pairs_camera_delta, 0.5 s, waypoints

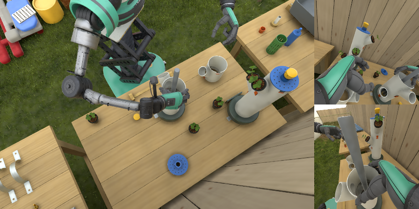R 75 -65 920, 5 -38 92, 100 9 -1, 96, tips 15 -12 123, 21 107 123, 4 103 126, -14 99 123, -28 98 106. L 286 -303 933, -56 79 24, -76 -61 21, 46, tips 15 -16 124, 23 -77 125, 6 -77 125, -10 -40 66, -22 -39 60. Base. Camera 1138, 0 -32 -95

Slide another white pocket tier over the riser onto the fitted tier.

R: position x=+0 y=+0 z=+0 rotation rx=+0.1 ry=+0.0 rz=+0.0 grip=-9 thumb thumb_x=-1 thumb_y=+30 thumb_z=+5 index index_x=+1 index_y=-9 index_z=+3 middle middle_x=+0 middle_y=-18 middle_z=+0 ring ring_x=+0 ring_y=-2 ring_z=+0 little little_x=+0 little_y=+1 little_z=-1 | L: position x=+0 y=+0 z=+0 grip=+50 thumb thumb_x=+0 thumb_y=+52 thumb_z=-17 index index_x=-2 index_y=-50 index_z=-16 middle middle_x=-2 middle_y=-52 middle_z=-16 ring ring_x=-4 ring_y=-76 ring_z=+46 little little_x=-7 little_y=-62 little_z=+43 | base forward=+0 left=+0 turn_left=+0.0
